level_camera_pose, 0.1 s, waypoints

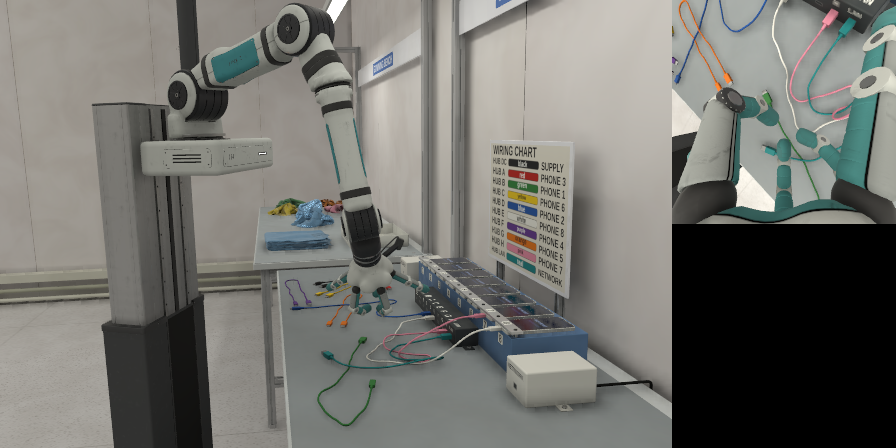R 80 392 1268, 13 84 52, -19 54 -82, 30, tips 0 -23 132, 113 -37 129, 14 18 133, -14 19 133, -112 -36 130. Base. Camera 1366, 0 16 99, 100 3 0
R520598567513584552481554418030t500500500i500500500m500500500r500500500l500500500 B500500500

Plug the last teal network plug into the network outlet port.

R516598565503586551496551414029l498500499 B500501500
